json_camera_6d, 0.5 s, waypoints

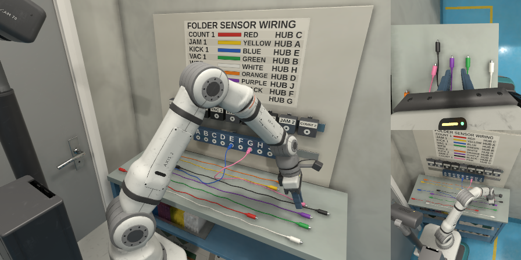R 361 252 853, 34 90 27, -42 40 -81, 24. Base. Camera 671, -3 -90 -43
{"arm": {"position": [0.361, 0.252, 0.853], "rotation": [0.841, -0.160, -0.516, -0.424, 0.398, -0.814], "gripper": 0.024}, "base": [0.000, 0.000, 0.000]}

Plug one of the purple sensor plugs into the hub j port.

{"arm": {"position": [0.385, 0.269, 0.864], "rotation": [0.787, -0.124, -0.605, -0.525, 0.381, -0.761], "gripper": 0.024}, "base": [0.000, 0.000, 0.000]}
